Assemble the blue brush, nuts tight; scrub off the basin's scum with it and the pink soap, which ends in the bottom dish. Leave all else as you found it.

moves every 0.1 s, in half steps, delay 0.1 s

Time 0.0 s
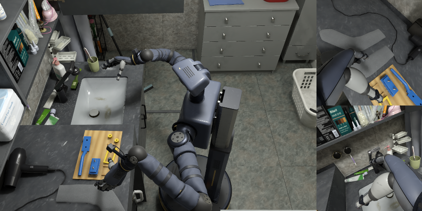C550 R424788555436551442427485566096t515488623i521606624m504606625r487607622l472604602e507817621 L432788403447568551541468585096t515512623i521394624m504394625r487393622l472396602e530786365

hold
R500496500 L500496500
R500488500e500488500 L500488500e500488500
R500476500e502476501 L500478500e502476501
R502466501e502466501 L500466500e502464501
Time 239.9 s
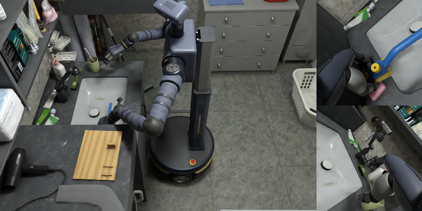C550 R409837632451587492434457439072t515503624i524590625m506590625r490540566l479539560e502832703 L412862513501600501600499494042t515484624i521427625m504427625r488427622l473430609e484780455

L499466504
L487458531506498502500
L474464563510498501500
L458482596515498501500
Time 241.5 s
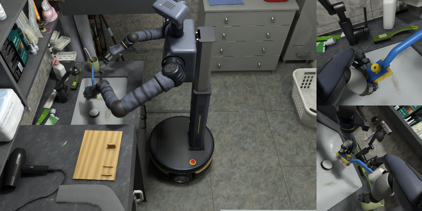C550 R409837632451587492434457439072t515503624i524590625m506590625r490540566l479539560e502832703 L377869593497589545600502503042t514484624i521427625m504426625r488426622l473430609e439801500

L470598572535494504500
L478596552528494504500e530584576
L486584533520494503500
L495564515510496501500t503468492m500510497
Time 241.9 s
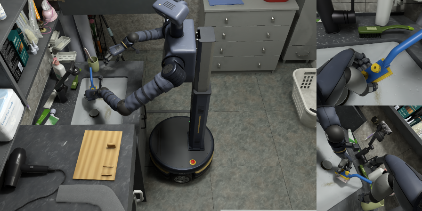C550 R409837631451587492434457439072t515503624i524590625m506590625r490540566l479539560e502832703 L371888608494577564600502507042t514484624i521427625m504426625r488426622l473430609e443820518

L499550502
L499526496
L501510496
hold
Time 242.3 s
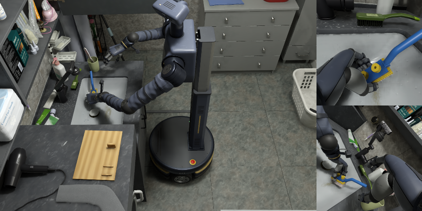C550 R409837631451587492434457439072t515503624i524590625m506590625r490540566l479539560e502832703 L371897609493575566600502509042t515484624i521427625m504427625r488427622l473430609e447827526

hold
hold
L498502499
L498508499503500499500
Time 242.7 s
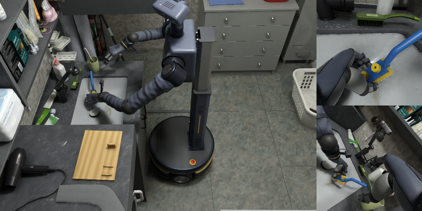C550 R409837632451587492434457439072t515503624i524590625m506590625r490540566l479539560e502832703 L371897609493575566600502509042t515484624i521427625m504427625r488427622l473430609e447827526

L500508500
hold
L501504504506500500500
L501502515519500500500
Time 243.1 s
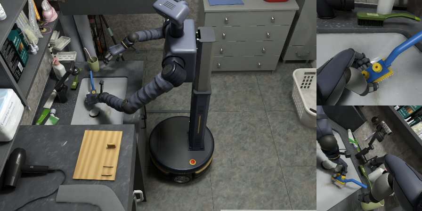C550 R409837631451587492434457439072t515503624i524590625m506590625r490540566l479539560e502832703 L371897609493574567600502509042t516484624i521427625m504427625r488427621l473430609e447828527

L503502520529502502500
L502502518534504501500
hold
L502504501494498500500
